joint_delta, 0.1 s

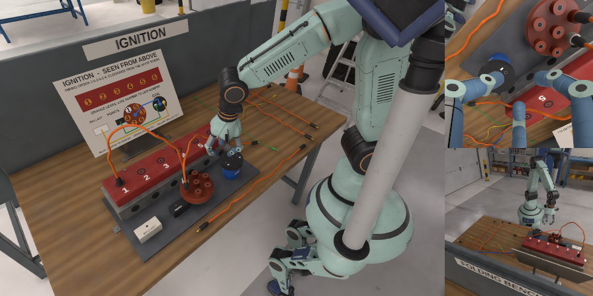R joints -33 3 118 -14 46 32, 355 202 1053, 15 -2 -99, 97 17 15, 43, tips 0 -29 146, 26 15 147, -26 15 146. Torso joints 275. Base. Camera 4 670 1621, 43 -58 -69, -80 -60 1

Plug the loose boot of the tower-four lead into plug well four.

R576493530521479328501t500500500i500500499m500500500 B500500500
